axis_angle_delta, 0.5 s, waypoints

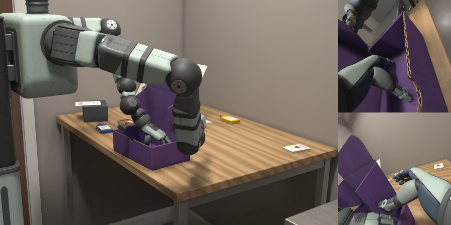R 487 -131 912, 2 99 -17, 99 1 16, 68, tips 13 -3 104, 17 77 105, 4 78 106, -11 78 103. L 423 -52 771, 6 0 -100, -61 79 -4, 81, tips 12 12 103, 18 -88 105, 4 -94 105, -11 -90 102. Base. Camera -357 -1296 1307, 54 81 -25, 83 -55 1

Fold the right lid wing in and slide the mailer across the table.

right position: 0.4 2.8 -0.1; rotation: -0.14 0.59 0.80 3.7; gripper: 6.6; thumb: 0.0 0.3 0.1; index: 0.0 0.0 0.0; middle: 0.0 0.0 0.0; ring: 0.0 0.0 0.0
left position: -0.2 0.2 -1.3; rotation: 0.51 0.79 -0.35 0.7; gripper: 7.6; thumb: 0.4 -1.1 0.4; index: 0.0 -0.1 -0.1; middle: 0.0 0.4 0.1
base: 0.0 0.0 0.0
